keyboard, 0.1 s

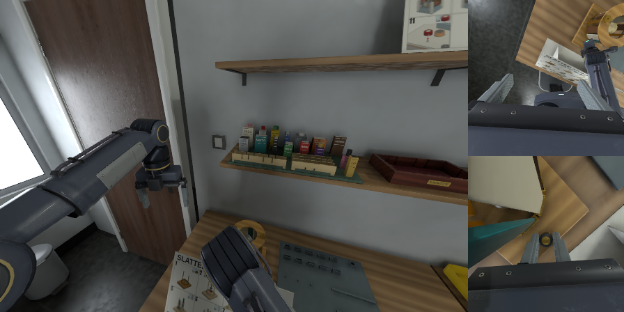R 35 782 413, 22 97 14, 53 0 -85, 23. L -210 332 381, 0 100 0, 100 0 5, 110. Base. Camera 1592, 0 41 91, 100 0 0

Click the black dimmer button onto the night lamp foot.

R> f2 x8
